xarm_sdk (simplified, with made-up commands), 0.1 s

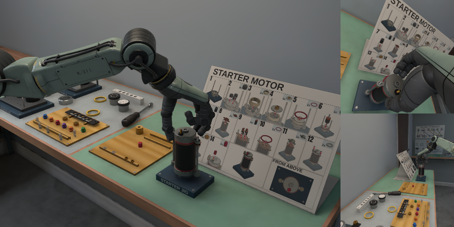R 710 110 155, 0 -3 -100, 84 54 -1, 62, tips 19 15 149, 31 96 150, 8 97 150, -14 48 80. Base. Camera 764 -689 580, -10 90 -42, 99 11 -1
arm.set_servo_cartesian([709.5, 110.1, 155.4, -179.3, 1.4, 122.5])
arm.set_gripper_position(459)
arm.move_thumb(19.4, 15.2, 149.0)
arm.move_index(30.9, 96.4, 149.7)
arm.move_middle(8.2, 96.8, 150.1)
arm.move_ring(-13.8, 48.3, 80.1)
base.move(0.0, 0.0, 0.0)

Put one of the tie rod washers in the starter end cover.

arm.set_servo_cartesian([709.6, 110.1, 170.3, -179.3, 1.5, 122.5])
arm.set_gripper_position(461)
arm.move_thumb(19.4, 14.8, 148.9)
arm.move_index(30.9, 97.3, 149.7)
arm.move_middle(8.2, 97.3, 150.0)
arm.move_ring(-13.8, 48.3, 80.2)
base.move(0.1, 0.0, 0.0)
